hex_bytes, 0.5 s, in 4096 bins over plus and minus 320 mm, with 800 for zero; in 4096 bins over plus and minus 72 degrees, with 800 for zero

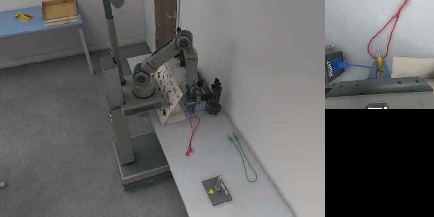R 196 1416 1323, 6 99 -12, -91 1 -41, 12. Base. Camera 1465, -1 72 69, 100 2 0

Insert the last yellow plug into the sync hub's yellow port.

7AF7C07637F57CA78BFFF800800800
